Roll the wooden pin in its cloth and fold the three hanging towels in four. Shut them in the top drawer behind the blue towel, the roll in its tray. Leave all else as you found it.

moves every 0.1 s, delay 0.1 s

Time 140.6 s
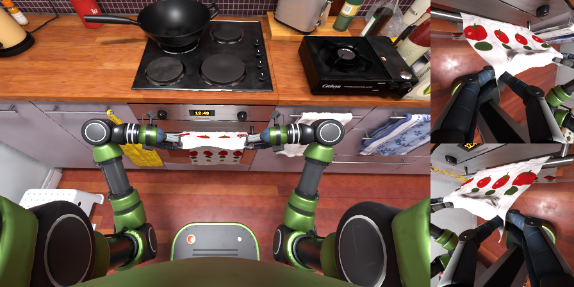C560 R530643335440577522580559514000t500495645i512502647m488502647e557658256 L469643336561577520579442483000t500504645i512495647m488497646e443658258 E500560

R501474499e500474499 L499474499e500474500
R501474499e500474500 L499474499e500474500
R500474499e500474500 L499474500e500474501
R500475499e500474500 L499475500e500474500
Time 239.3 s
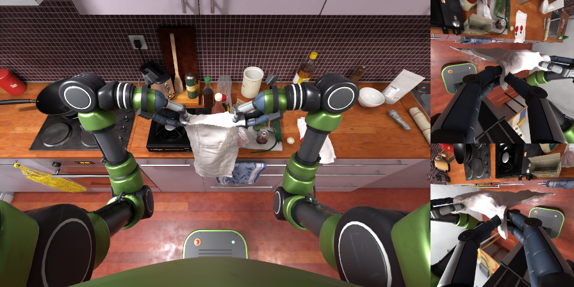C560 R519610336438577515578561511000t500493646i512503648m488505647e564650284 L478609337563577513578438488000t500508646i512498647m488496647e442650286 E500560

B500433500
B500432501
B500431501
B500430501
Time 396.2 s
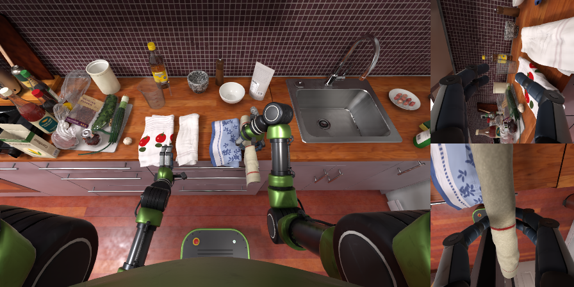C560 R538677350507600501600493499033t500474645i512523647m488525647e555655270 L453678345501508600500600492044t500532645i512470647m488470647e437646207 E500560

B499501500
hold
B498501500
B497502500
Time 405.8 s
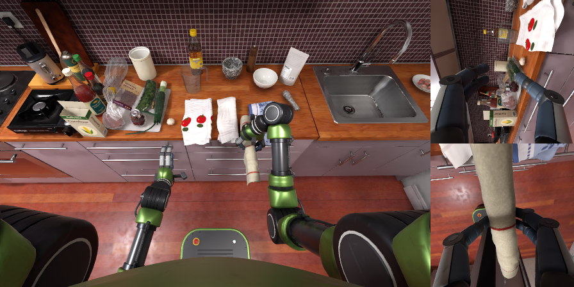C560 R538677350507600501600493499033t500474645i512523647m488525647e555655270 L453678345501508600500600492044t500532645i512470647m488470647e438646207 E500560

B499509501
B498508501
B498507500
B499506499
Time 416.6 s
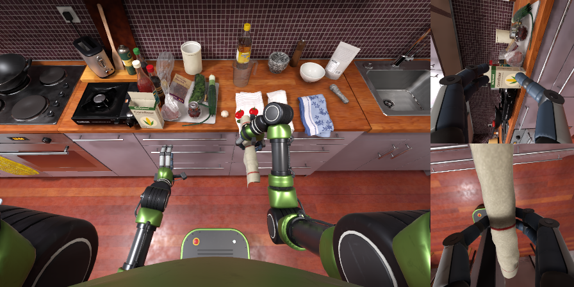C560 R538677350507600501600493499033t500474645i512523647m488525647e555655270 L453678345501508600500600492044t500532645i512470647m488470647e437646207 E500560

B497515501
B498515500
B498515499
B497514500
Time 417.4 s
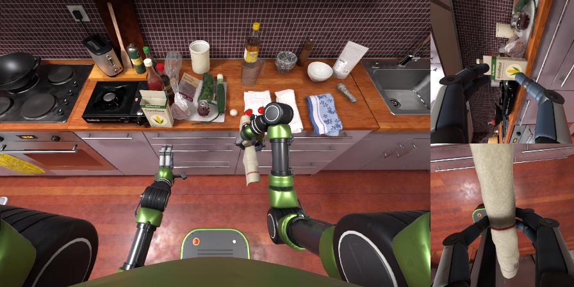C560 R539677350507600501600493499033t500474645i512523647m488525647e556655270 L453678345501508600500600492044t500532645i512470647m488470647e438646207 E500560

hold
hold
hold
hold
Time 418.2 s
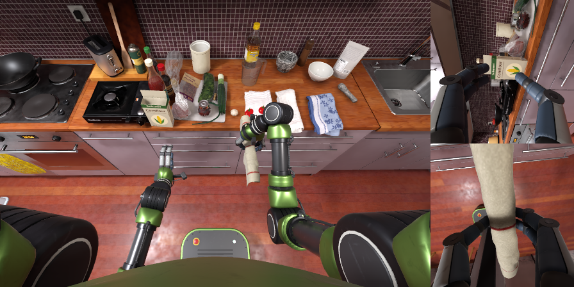C560 R538677350507600501600493499033t500474645i512523647m488525647e555655270 L453678345501508600500600492044t500532645i512470647m488470647e437646207 E500560

L510533512t500498500i500502500m500502500
L513544516499500500500t500494499i500505499m500505499
L515551519t500500501i500499500m500499500
L516553520i500499500m500499500
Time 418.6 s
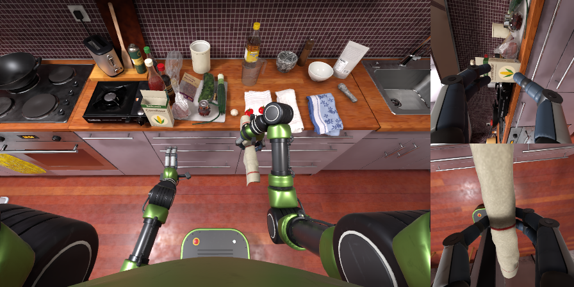C560 R538677350507600501600493499033t500474645i512523647m488525647e555655270 L456689350501509600500600491036t500527645i512474646m488474646e436648212 E500560

L516554520499500500500
L516554519t500501500
L515552522
L516550527499500500500
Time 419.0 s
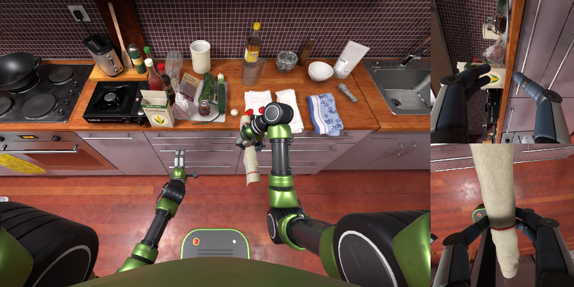C560 R538677350507600501600493499033t500474645i512523647m488525647e555655270 L462708357501509600500600491039t500529646i512472646m488472646e437653224 E500560

L515545534
L515540539
L514535544
L514530546
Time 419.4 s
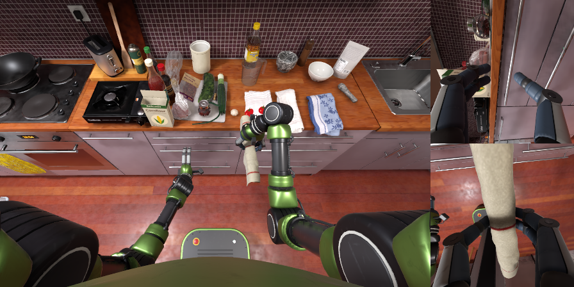C560 R538677350507600501600493499033t500474645i512523647m488525647e555655270 L467723369501509600500600491040t500529646i512472646m488472646e442656241 E500560

L511524541
L509518532
L505511519
hold
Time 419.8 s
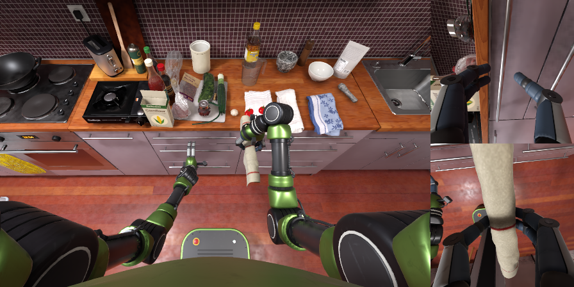C560 R538677349507600501600493499033t500474645i512523647m488525647e555655269 L470731382501510600500600490040t500529646i512472646m488472646e448656260 E500560

L501501502
hold
hold
hold
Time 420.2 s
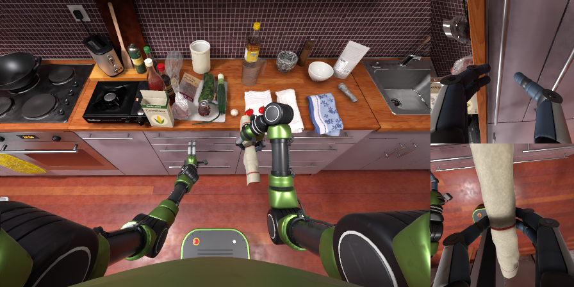C560 R538677350507600501600493499033t500474645i512523647m488525647e555655269 L471732383501510599500600490040t500529646i512472646m488472646e450656264 E500560

hold
hold
L500500499
hold
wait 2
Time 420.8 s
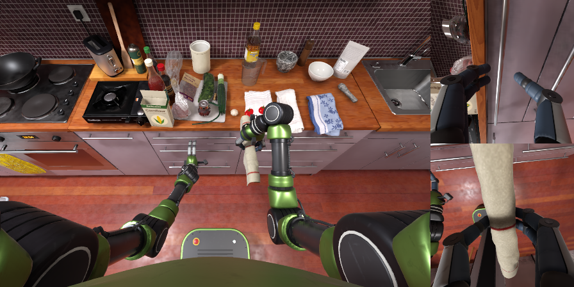C560 R538677350507600501600493499033t500474645i512523647m488525647e555655269 L471732383501510599500599490040t500529646i512472646m488472646e450656265 E500560

L500500504t500495500i500505500m500505500
L500500509
L500500516t500497499i500502500m500502500
L500500521499500500500t500489496i500508498m500508498
L500500524t500496499i500503500m500503500
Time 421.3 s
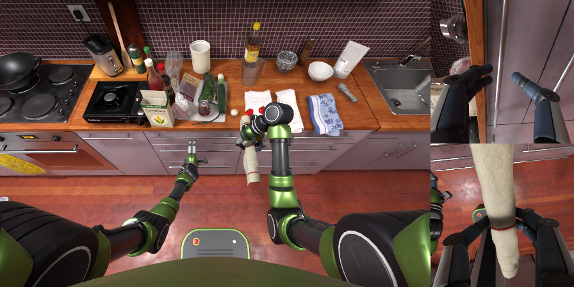C560 R538677350507600501600493499033t500474645i512523647m488525647e555655269 L471732387501510599500599490031t500524645i512476646m488476646e451655270 E500560

L500500525t500492498i500506499m500506499
L500500521t500505502i500497501m500497501
L500499516
L500499509
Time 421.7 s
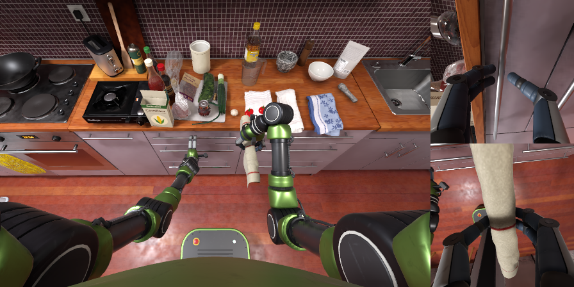C560 R538677350507600501600493499033t500474645i512523647m488525647e555655269 L471733394501511599500599489020t500518644i512481646m488481646e453652277 E500560

hold
hold
hold
Lt500496500i500504500m500504500
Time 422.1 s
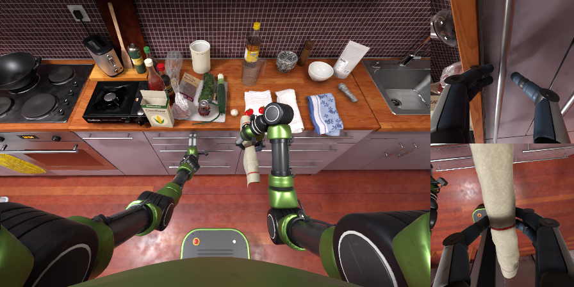C560 R538677349507600501600493499033t500474645i512523647m488525647e555655269 L471733397501511599500599489029t500524645i512477646m488477646e454651281 E500560

Li500505500m500505500
Lt500495500i500505500
Lt500495500i500505500m500505500
Lt500495500i500505500m500505500
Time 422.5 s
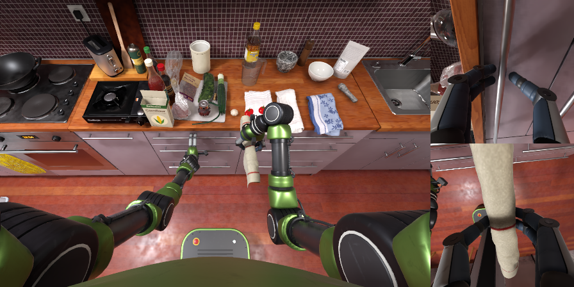C560 R538677349507600501600493499033t500474645i512523647m488525647e555655269 L471733397501511599500599489020t500519645i512482647m488482646e454651281 E500560

Lt500495500i500505500m500505500
Lt500495500i500505500m500505500
Lt500495500i500505500m500505500
Lt500495500i500505500m500505500
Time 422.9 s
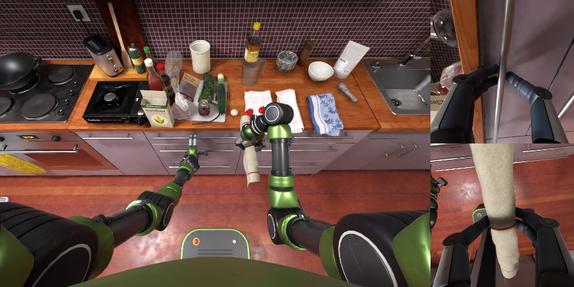C560 R538677349507600501600493499033t500474645i512523647m488525647e555655269 L471733397501511599500599489008t500513645i512488647m488488647e454651281 E500560

Lt500495500i500505500m500505500
Lt500495500i500505500m500505500
Lt500499500i500501500m500501500
Lt500490495i500508496m500508496
Lt500480488i500516492m500516492
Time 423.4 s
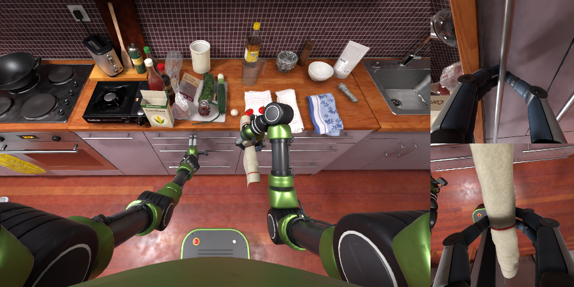C560 R538677349507600501600493499033t500474645i512523647m488525647e555655269 L471733397501511599500599489000t500509646i512492647m488492647e454651281 E500560

Lt500474482i500521488m500521488
Lt500476484i500518490m500518490
Lt500477486i500517491m500517491
hold
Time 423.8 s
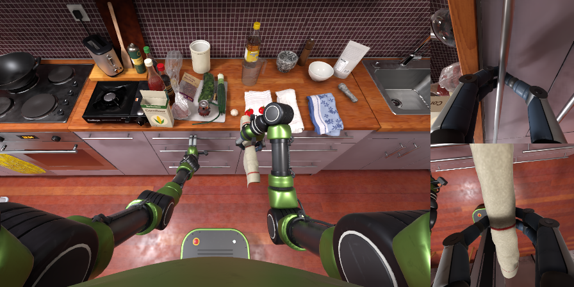C560 R538677349507600501600493499033t500474645i512523647m488525647e555655268 L471733397501511599500599489000t500504642i512497644m488497644e454651281 E500560

hold
hold
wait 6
L500498494
L500498492
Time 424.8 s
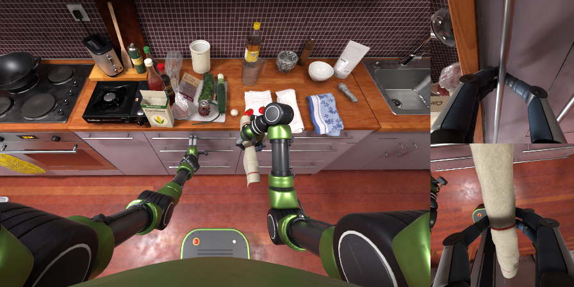C560 R538677349507600501600493499033t500474645i512523647m488525647e555655268 L471733397501511599500599489000t500504643i512497644m488497644e454651281 E500560

L500498489
L500498486
L500498484
L500498483
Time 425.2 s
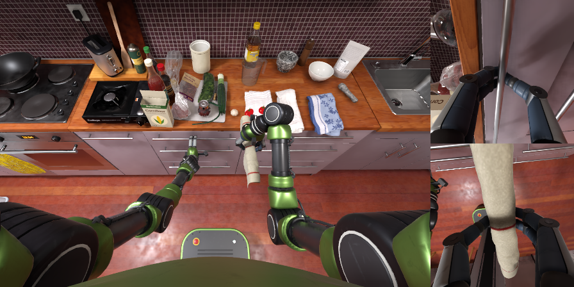C560 R538677349507600501600493499033t500474645i512523647m488525647e555655268 L471733395501511599500599489000t500504643i512497644m488497644e453652278 E500560

L500498482
L500498481
L500498477t500479487i500516491
L500498472
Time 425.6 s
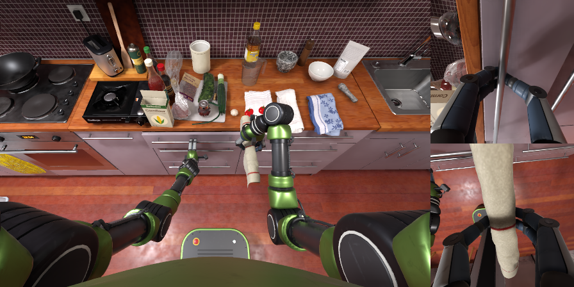C560 R538677349507600501600493499033t500474645i512523647m488525647e555655269 L471733390501511599500599489000t500503642i512498644m488498644e452654273 E500560

L500498468
L500498466
L500498465
L500498466
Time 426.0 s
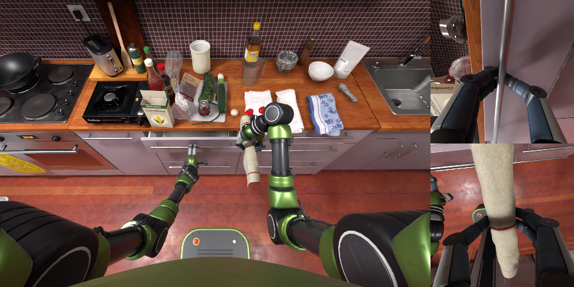C560 R538677349507600501600493499033t500474645i512523647m488525647e555655269 L471733381501511599500599489000t500503642i512499644m488498644e449656263 E500560

L499498466
L499498466
L500498466m500515491
L500498465
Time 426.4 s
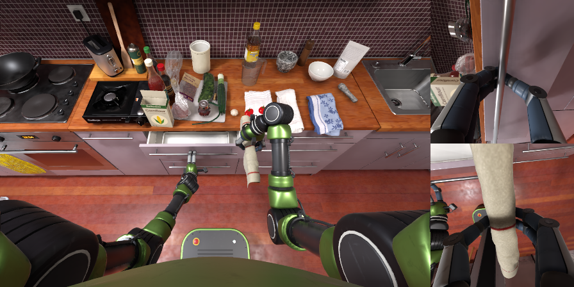C560 R538677349507600501600493499033t500474645i512523647m488525647e555655269 L471733371501511599500599489000t500503642i512499644m488499644e446657253 E500560

L499498465
L499498466
L499498466
L499498466
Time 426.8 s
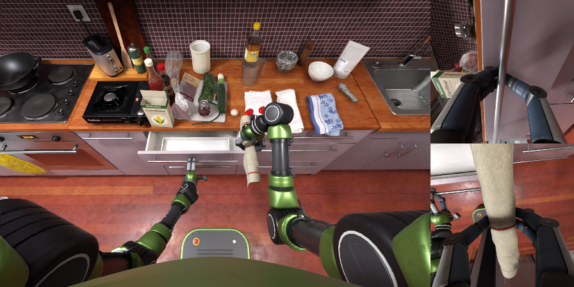C560 R538677349507600501600493499033t500474645i512523647m488525647e555655269 L471733360501511599500599489000t500503642i512499644m488499644e442657244 E500560

L499498466
L499498466
L499498466
L499498465
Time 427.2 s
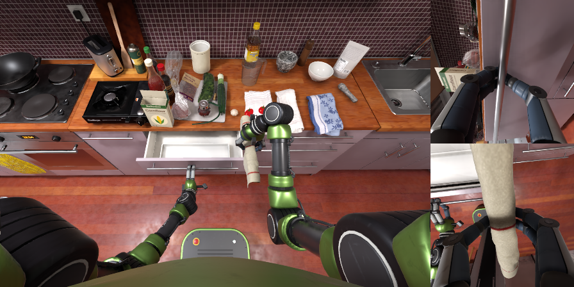C560 R538677349507600501600493499033t500474645i512523647m488525647e555655269 L470733350501511599500599489000t500503642i512499644m488499644e437656236 E500560

L499498465
L499498466
L499498471
L499498477
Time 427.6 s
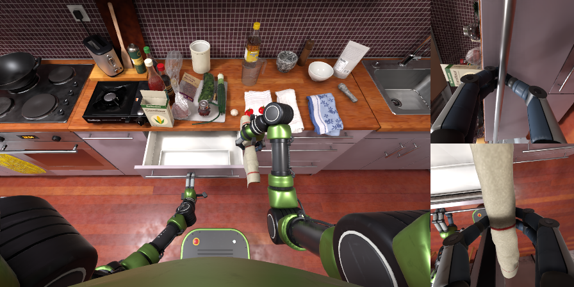C560 R538677350507600501600493499033t500474645i512523647m488525647e555655269 L470733338501511599500599489000t500503642i512499644m488499644e430654230 E500560

L499498485
hold
Lt500479487
hold
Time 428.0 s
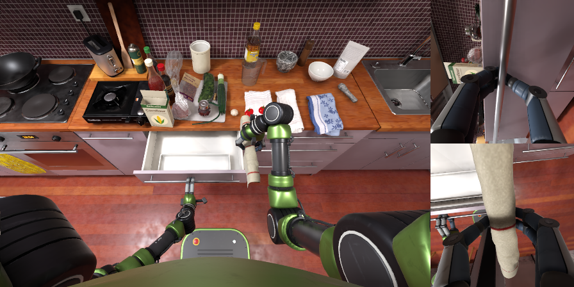C560 R538677350507600501600493499033t500474645i512523647m488525647e555655269 L470733333501511599500599489000t500503642i512499644m488499643e428653230 E500560

hold
L500498497
L500498494499501499500
L500498492498501499500
L500498491
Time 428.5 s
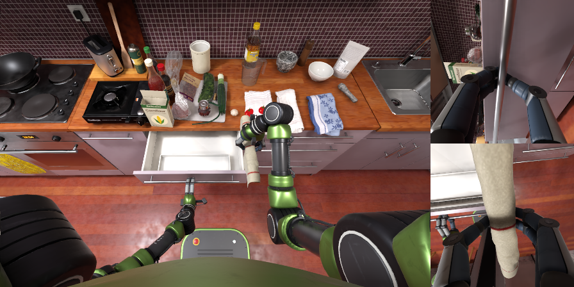C560 R538677350507600501600493499033t500474645i512523647m488525647e555655269 L470733333501512599500599488000t500503642i512499644m488499643e427653229 E500560

L500498490498501500500
L500498490498500500500
L500498490497500500500
L500498490497500500500
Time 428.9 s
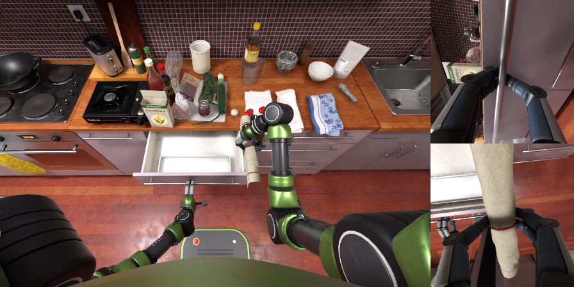C560 R538677350507600501600493499033t500474645i512523647m488525647e555655269 L470733330502514599500599486000t500503642i512499644m488499643e425652228 E500560

L500498491497500500500
L500497491497500500500
L500497490497500500500
L500497490
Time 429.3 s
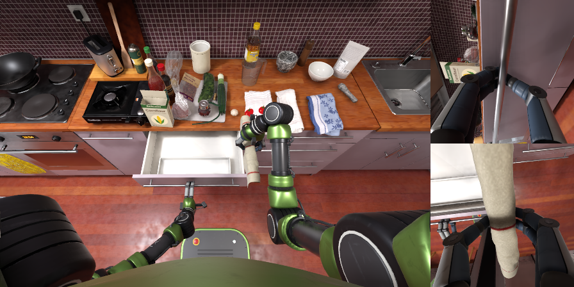C560 R538677350507600501600493499033t500474645i512523647m488525647e555655269 L470733328501518598500598482000t500503642i512500644m488499643e423652227 E500560

L500498490498501500500
L500497491497501500500
L500497491497500500500
L500498490497500500500
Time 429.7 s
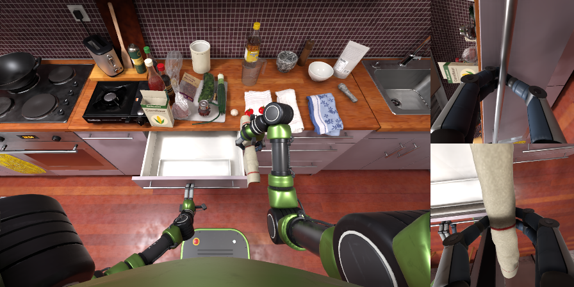C560 R538677350507600501600493499033t500474645i512523647m488525647e555655269 L470733325502521598500598479000t500503642i512500644m488499643e421651227 E500560

L500498490497500500500
L500497490
L500497490497500500500
L501497490497500500500
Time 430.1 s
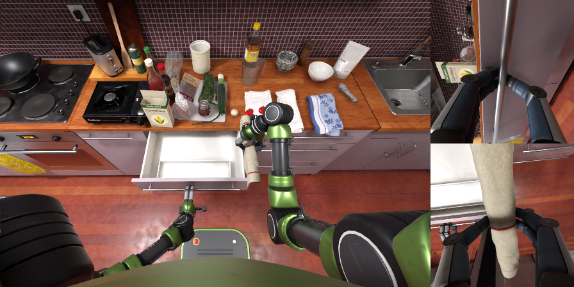C560 R538677350507600501600493499033t500474645i512523647m488525647e555655269 L470733323502523597500597477000t500503642i512500644m488499643e419650226 E500560

L501497491497500500500
L501497491
L500497491498500500500
L500497490497500500500
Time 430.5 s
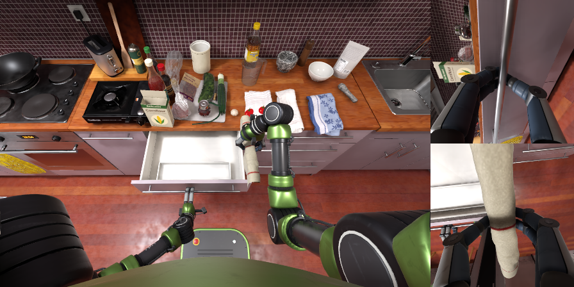C560 R538677350507600501600493499033t500474645i512523647m488525647e555655269 L470733320501526596500596474000t500503642i512500644m488499643e417650226 E500560

L500497490497500500500
L501497490497501500500t500478486
L501497490497501500500
L501497490497500500500
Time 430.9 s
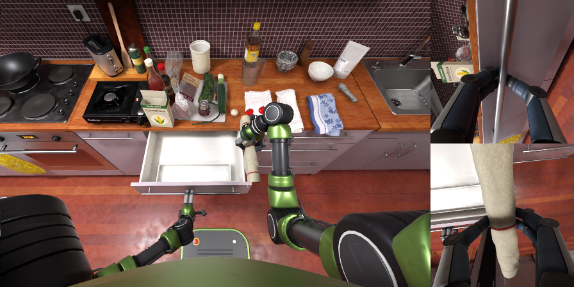C560 R538677350507600501600493499033t500474645i512523647m488525647e555655269 L470733317502530595500595470000t500503642i512500644m488499643e415649226 E500560

L501497491497500500500
L501497491
L501497491497500500500
L501497490497500500500
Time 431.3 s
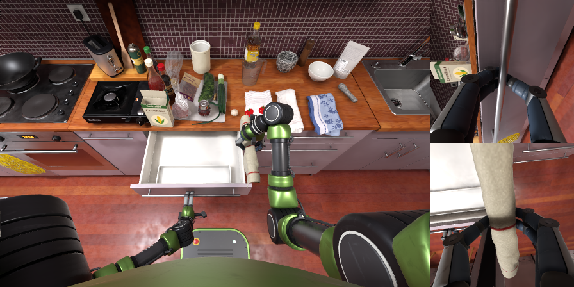C560 R538677350507600501600493499033t500474645i512523647m488525647e555655269 L470734315502532595500595468000t500503642i512500644m488499643e413648227 E500560

L501497490497500500500
L501497490497500500500
L501497491
L501497491497500500500
